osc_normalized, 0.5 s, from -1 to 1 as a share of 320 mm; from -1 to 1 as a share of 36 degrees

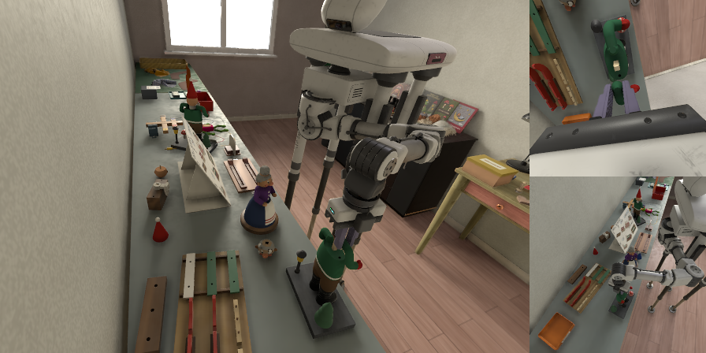R 544 389 273, -4 0 -100, -92 39 3, 18. Base. Camera 985 577 716, -56 -62 -55, -78 62 9

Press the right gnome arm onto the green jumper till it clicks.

[-0.003, 0.005, -0.041, 0.000, 0.000, 0.000, 0.85, 0.000, 0.000, 0.000]
